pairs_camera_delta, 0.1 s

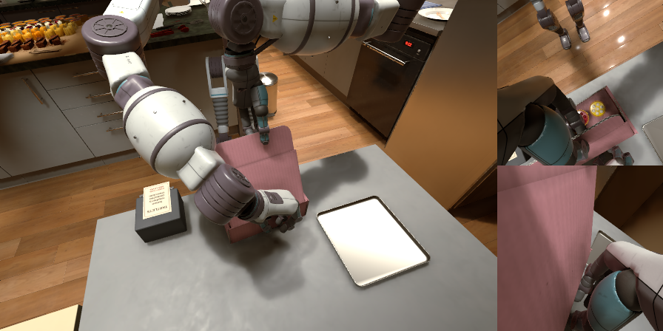R 69 157 613, 5 69 72, 94 -28 21, 16, tips 21 40 154, 30 76 154, 6 76 154. L 33 -66 555, 29 96 7, 22 1 -97, 4, tips 22 -50 150, 30 -72 153, 6 -76 153. Base. Camera 610, -6 -69 -72

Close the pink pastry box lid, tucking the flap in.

R: position x=+0 y=+0 z=+0 grip=-1 thumb thumb_x=+0 thumb_y=+0 thumb_z=+0 index index_x=+0 index_y=-1 index_z=+0 middle middle_x=+0 middle_y=-1 middle_z=+0 | L: position x=+0 y=+0 z=+0 grip=+14 thumb thumb_x=-1 thumb_y=+11 thumb_z=+3 index index_x=+0 index_y=-7 index_z=+2 middle middle_x=+0 middle_y=+1 middle_z=+1
